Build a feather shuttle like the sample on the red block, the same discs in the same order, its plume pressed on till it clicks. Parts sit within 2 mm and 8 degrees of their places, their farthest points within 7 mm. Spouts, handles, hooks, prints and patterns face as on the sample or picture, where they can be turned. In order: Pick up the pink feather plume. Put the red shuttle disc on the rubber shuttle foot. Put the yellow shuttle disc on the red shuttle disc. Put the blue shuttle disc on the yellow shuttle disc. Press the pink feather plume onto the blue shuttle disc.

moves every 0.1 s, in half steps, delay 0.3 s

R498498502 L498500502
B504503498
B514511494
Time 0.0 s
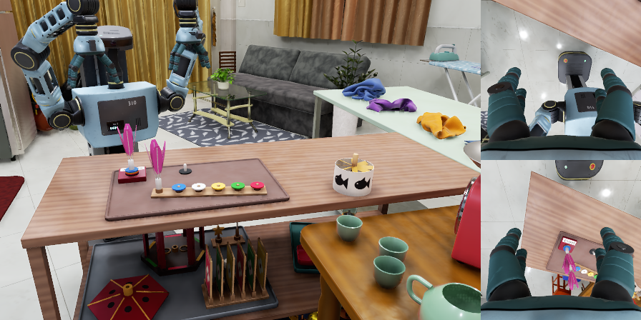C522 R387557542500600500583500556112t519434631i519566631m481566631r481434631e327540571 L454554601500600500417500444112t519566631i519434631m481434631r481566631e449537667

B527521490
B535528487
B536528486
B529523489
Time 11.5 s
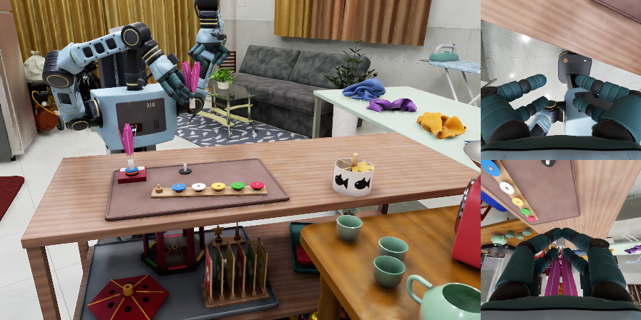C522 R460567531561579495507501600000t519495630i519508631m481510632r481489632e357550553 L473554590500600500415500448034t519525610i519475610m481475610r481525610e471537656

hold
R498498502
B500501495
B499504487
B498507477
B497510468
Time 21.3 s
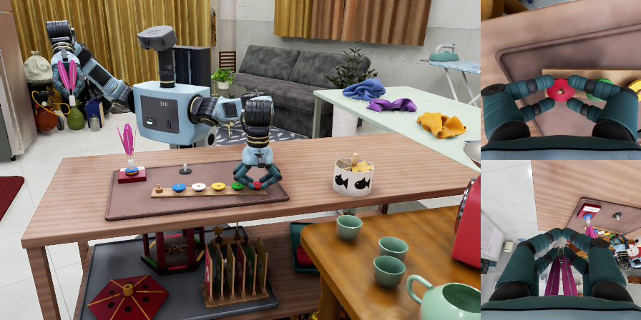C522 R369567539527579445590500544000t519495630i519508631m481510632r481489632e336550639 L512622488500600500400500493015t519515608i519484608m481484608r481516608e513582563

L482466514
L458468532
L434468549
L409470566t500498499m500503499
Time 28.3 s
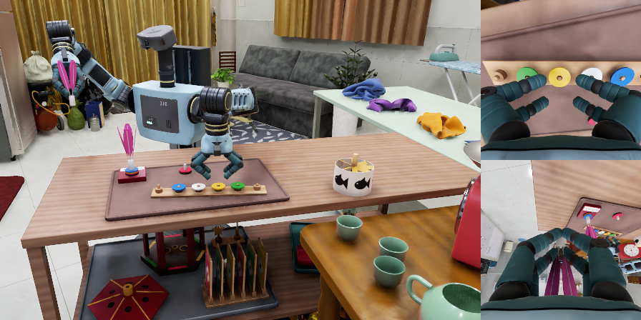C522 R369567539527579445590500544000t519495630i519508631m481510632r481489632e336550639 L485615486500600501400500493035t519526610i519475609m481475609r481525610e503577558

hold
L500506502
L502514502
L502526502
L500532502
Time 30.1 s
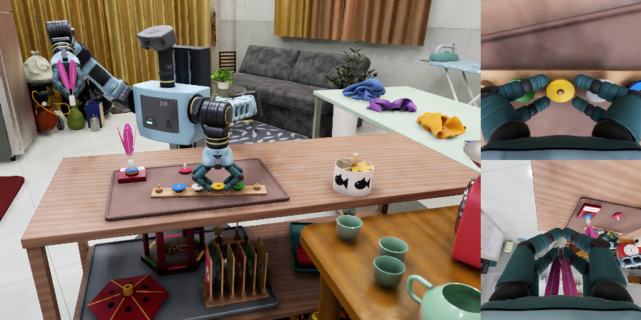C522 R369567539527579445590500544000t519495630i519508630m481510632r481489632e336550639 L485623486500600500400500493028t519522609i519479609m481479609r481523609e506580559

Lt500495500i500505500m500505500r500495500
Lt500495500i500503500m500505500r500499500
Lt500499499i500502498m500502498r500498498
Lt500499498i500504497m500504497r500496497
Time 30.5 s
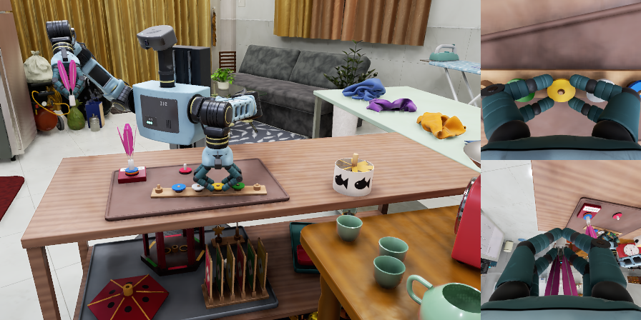C522 R369567539527579445590500544000t519495630i519508630m481510632r481489632e336550639 L485623486500600500400500493017t519517609i519484609m481484609r481518609e506580559

L500498502
L500488502m500503498
L500478502
L499468504
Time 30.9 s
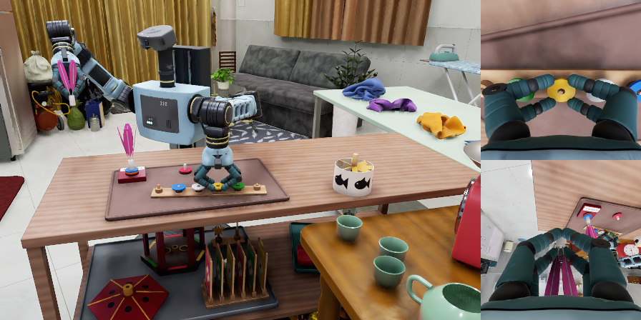C522 R369567539527579445590500544000t519495630i519508630m481510632r481489632e336550639 L485623486500600500400500493015t519516609i519485609m481486609r481516609e506580559

L499464504
L495464509
L490466515
L476466537e514484514
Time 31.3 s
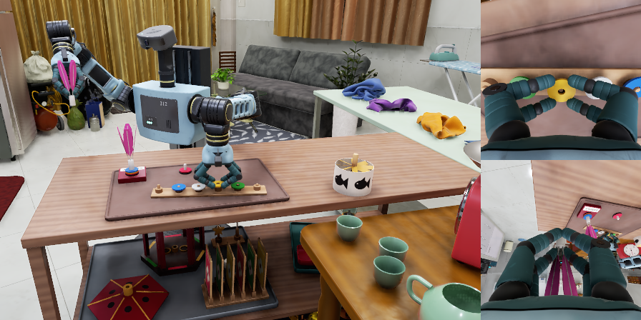C522 R369567539527579445590500544000t519495630i519508630m481510632r481489632e336550639 L485620486500600500400500493014t519516609i519485608m481486609r481516608e504579558

L461466559
L446468581
L434472597
L427480606
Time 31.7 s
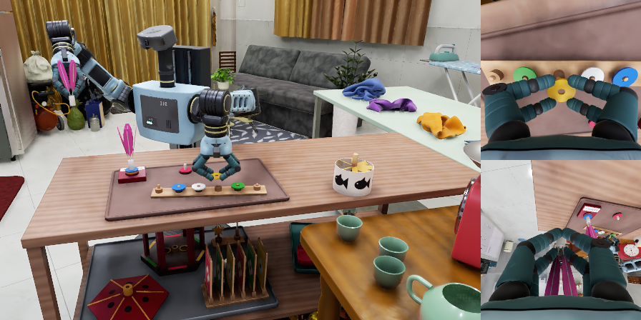C522 R369567539527579445590500544000t519495630i519508630m481510632r481489632e336550639 L483615488500600500400500493014t519516609i519485608m481486609r481516608e506577561

L423486610
L423492612
L425496612e520502516
L432502601e514498512
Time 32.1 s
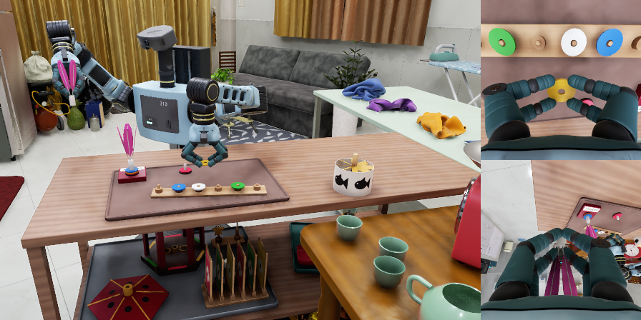C522 R369567539527579445590500544000t519495630i519508630m481510632r481489632e336550639 L472611503501600499400501493014t519516609i519485608m481486609r481516608e513578565

L442510586
L459516562
L474520537
L488520520i500502499
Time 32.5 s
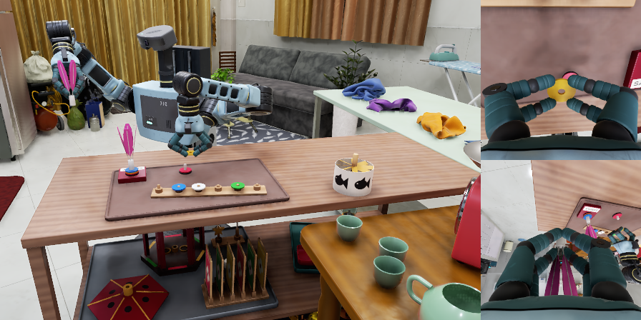C522 R369567539527579445590500544000t519495630i519508630m481510632r481489632e336550639 L461610520501600499400501493014t519516609i519485608m481486609r481516608e516578567

L495518509
L499512504
hold
hold
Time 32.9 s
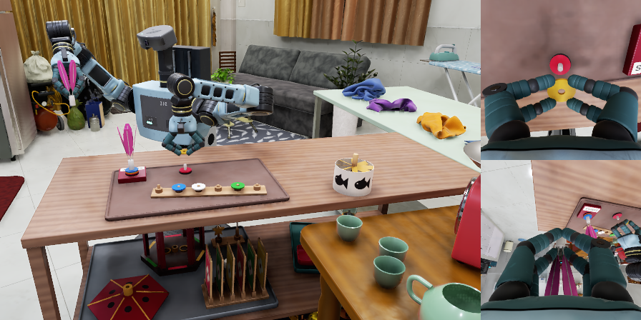C522 R369567539527579445590500544000t519495630i519508630m481510632r481489632e336550639 L457614526501600500400501493014t519516609i519485608m481486609r481516608e517579568

hold
hold
L502502488
L505508475
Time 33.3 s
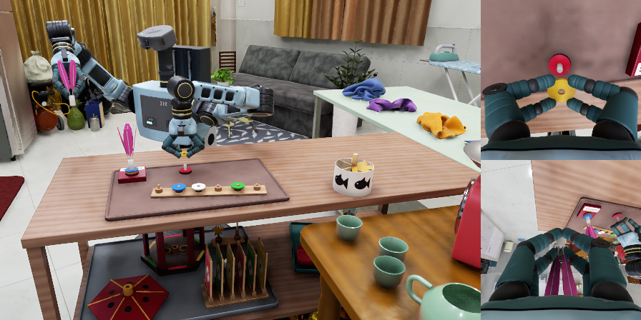C522 R369567539527579445590500544000t519495630i519508630m481510632r481489632e336550639 L457615526500600500400500493014t519516609i519485609m481486609r481516608e517579568

L507516473
L505522479
L503522490
L500522498
L498520502
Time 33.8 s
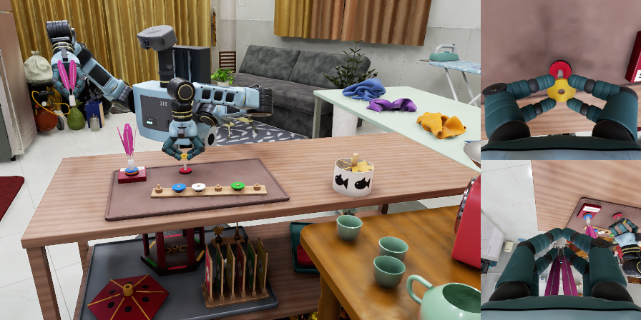C522 R369567539527579445590500544000t519495630i519508630m481510632r481489632e336550639 L457617522500600500400500493014t519516609i519485609m481486609r481516608e517580567

L498518502
L500522502
L500526502
L500526502
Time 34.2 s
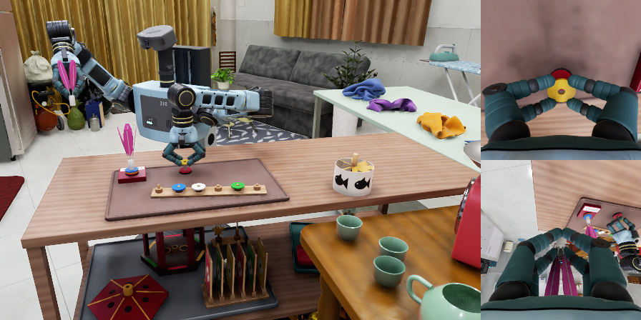C522 R369567539527579445590500544000t519495630i519508630m481510632r481489632e336550639 L457620521500600500400500493014t519516609i519485609m481486609r481516608e517581567

L500522502
L498514502
hold
Lr500498500
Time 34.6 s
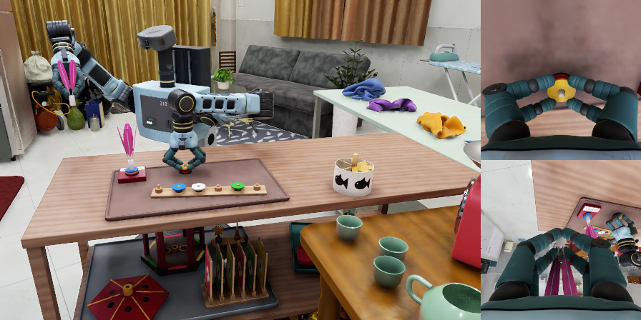C522 R369567539527579445590500544000t519495630i519508630m481510632r481489632e336550639 L458625521500600500400500493014t519516609i519485609m481486609r481516608e518583567

Ri500496499
hold
hold
hold
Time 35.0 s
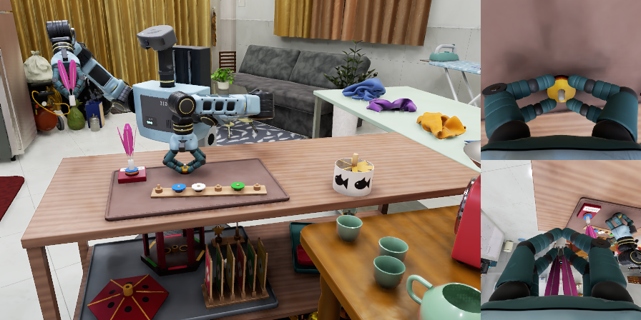C522 R369567539527579445590500544000t519495630i519508630m481510632r481489632e336550639 L457625521500600500400500493014t519516609i519485609m481486607r481515607e518583566

Li500502499m500501500r500499500
Lt500499500i500501500m500501500r500499500
Lt500502500i500498500m500498500r500502500
L500504502t500504500i500496500m500496500r500504500
Lt500507500i500492500m500492501r500507501
Lt500509501i500490501m500488503r500510503
Lt500506501i500493501m500487504r500507502
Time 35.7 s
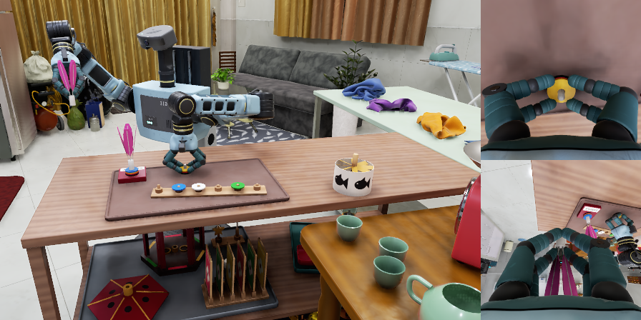C522 R369567539527579445590500544000t519495630i519508630m481510632r481489632e336550639 L457626521500600500400500493017t519517609i519484609m481486607r481516607e518583566

Lm500491503r500504501
Lm500498501
hold
L499494504
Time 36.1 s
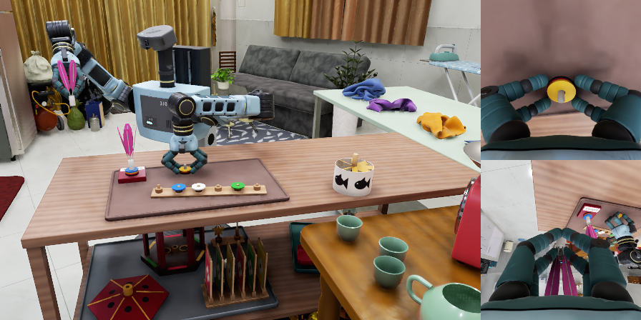C522 R369567539527579445590500544000t519495630i519508630m481510632r481489632e336550639 L458626521500600500400500493034t519525610i519475610m481475609r481525609e518583567

Ri500497499 L500482504
L500466500
L499448488e486474498
L500438468e473464491
L500438434e451454480
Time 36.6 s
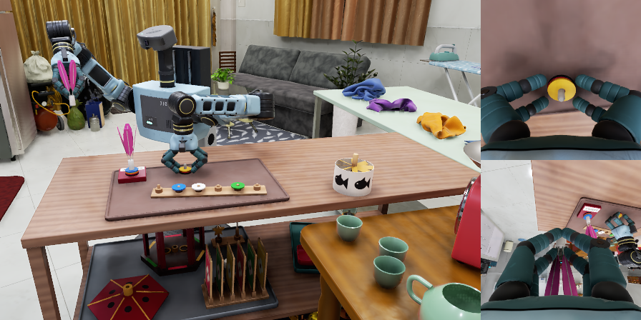C522 R369567539527579445590500544000t519495630i519508631m481510632r481489632e336550639 L458624521500600500400500493035t519525610i519475610m481475609r481525609e518583567

L500446401
L498458375
L497472365
L497486367
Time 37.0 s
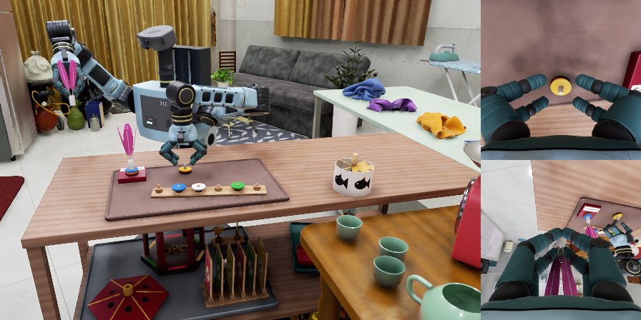C522 R369567539527579445590501544000t519495630i519508631m481510632r481489632e336550639 L458615512500600501400500493035t519525610i519475610m481475609r481525609e511576564

L499500383496500500500
L500512417
L500520450
L501522476
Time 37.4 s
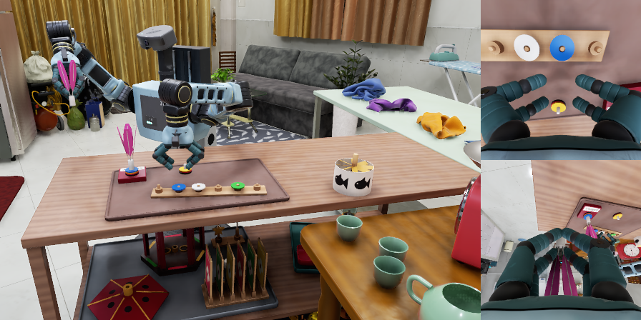C522 R369567539527579445590501544000t519495630i519508631m481510632r481489632e336550639 L458611491500600502400500493035t519525610i519475610m481475609r481525609e493573556

L501520492
hold
hold
hold
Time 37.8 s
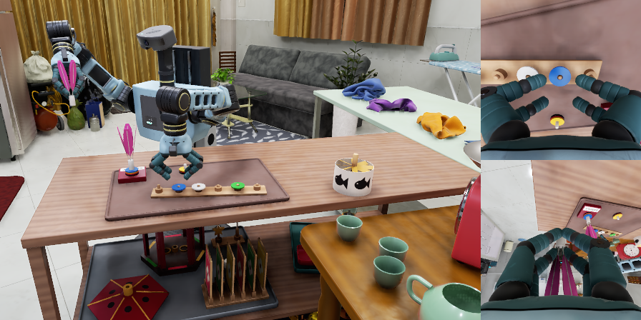C522 R369567539527579445590501544000t519495630i519508631m481510632r481489632e336550639 L458615484500600501400500493035t519525610i519475610m481475609r481525609e487575553

hold
L500506502
L500516502
L500526502
L500532502
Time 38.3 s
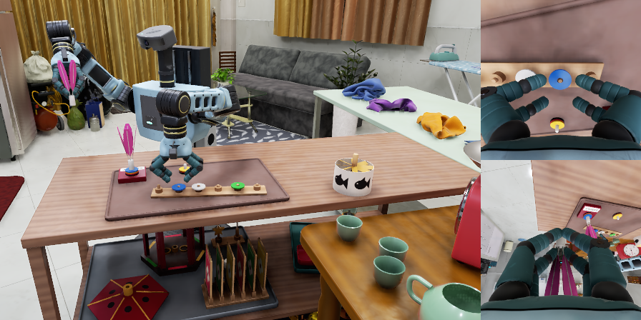C522 R369567539527579445590500544000t519495630i519508631m481510632r481489632e336550639 L458616484500600500400500493035t519525610i519475610m481475609r481525609e487575553

L500532502
L500528504
hold
hold
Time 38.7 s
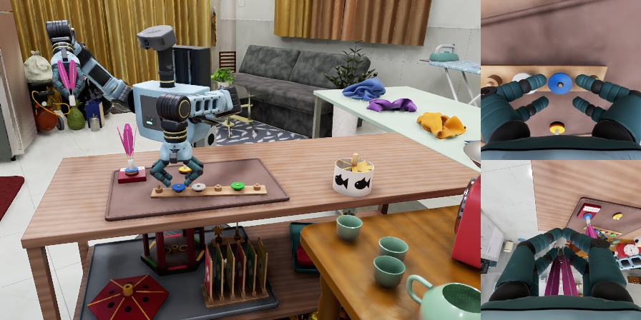C522 R369567539527579445590500544000t519495630i519508631m481510632r481489632e336550639 L458620483500600500400500493035t519525610i519475610m481475609r481525609e489577553

hold
hold
Lt500496500i500504500m500505500r500495500
hold
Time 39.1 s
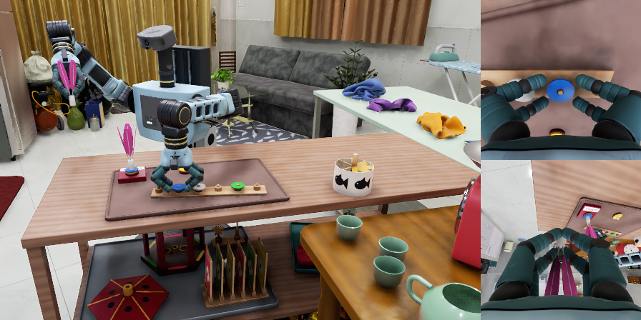C522 R369567539527579445590500544000t519495630i519508631m481510632r481489632e336550639 L458623484500600500400500493035t519525610i519475610m481475609r481525609e490578553

Lt500496500i500504500r500495500
Lt500494500i500506500m500505500r500495500
Lm500505500r500495500
Lt500494500i500506500m500505500r500495500
Lt500494500i500506500m500505500r500495500
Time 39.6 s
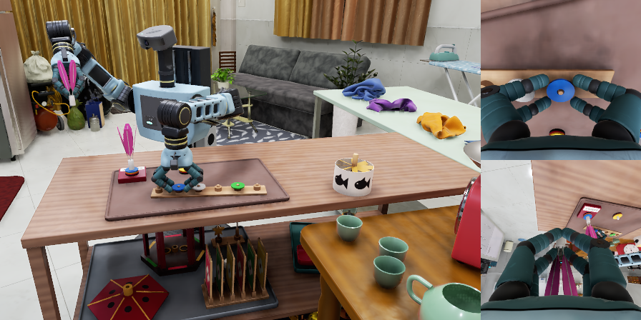C522 R369567539527579445590500544000t519495630i519508631m481510632r481489632e336550639 L458623484500600500400500493026t519521610i519479610m481479609r481520609e490578553

Lt500499500i500506500m500500499r500495500
Lt500499498i500502498m500502498r500498498
L498500502t500498497i500503496m500505496r500497497
L498498502t500497497i500503496
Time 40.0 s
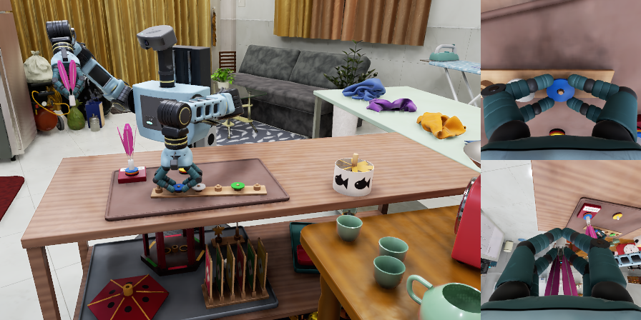C522 R369567539527579445590500544000t519495630i519508631m481510632r481489632e336550639 L458623484500600500400500493014t519515610i519484610m481484610r481515610e490578553

L498490502m500505498
L500478504t500498499m500503499
L500468504r500497498
L499462504i500502499
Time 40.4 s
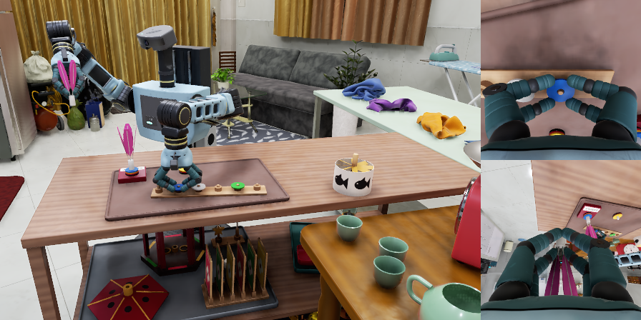C522 R369567539527579445590500544000t519495630i519508631m481510632r481489632e336550639 L458623484500600500400500493013t519515608i519486608m481485608r481514608e490578553

L499464510
L499464520
L498464549e535478520
L498462577e563476532
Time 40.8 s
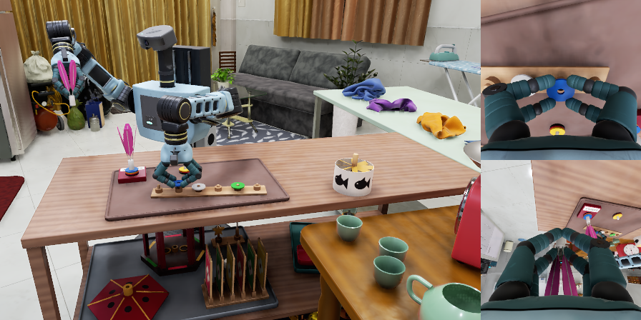C522 R369567539527579445590500544000t519495630i519508631m481510632r481489632e336550639 L458618484500600500400500493013t519514608i519486608m481485608r481514608e488576553

L497468607
L498474627
L497482637
L495488640
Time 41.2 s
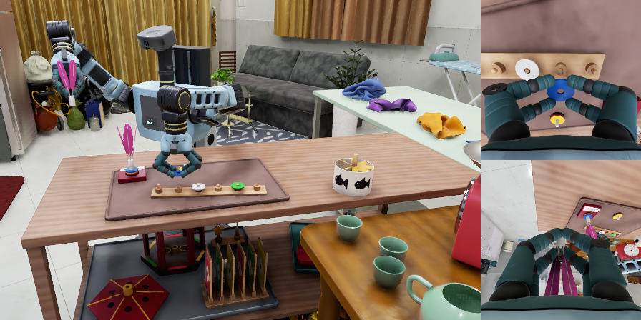C522 R369567539527579445590500544000t519495630i519508631m481510632r481489632e336550639 L458613491500600499400500493013t519514608i519485608m481485608r481514608e497573558

L496498631
L496508615
L499516585
L499520553
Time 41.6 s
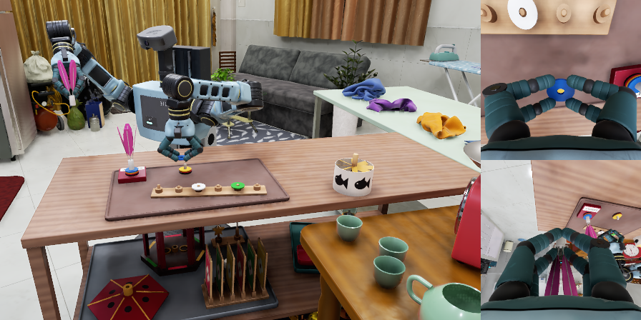C522 R369567539527579445590500544000t519495630i519508631m481510632r481489632e336550639 L457610512500600499400500493013t519514608i519485608m481485608r481514608e512575565

L500522528
L498520512
L499514506
hold
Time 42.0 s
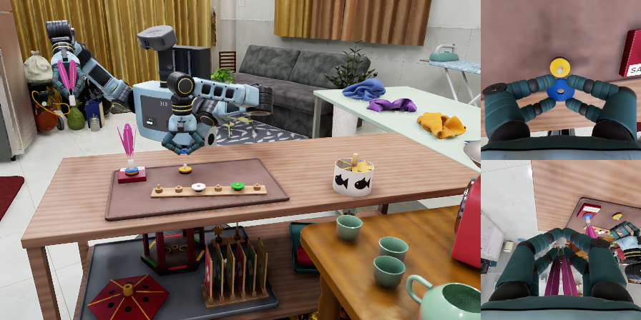C522 R369567539527579445590500544000t519495630i519508631m481510632r481489632e336550639 L457613525500600499400500493013t519514608i519485608m481485608r481514608e517579568

hold
hold
hold
L502502488
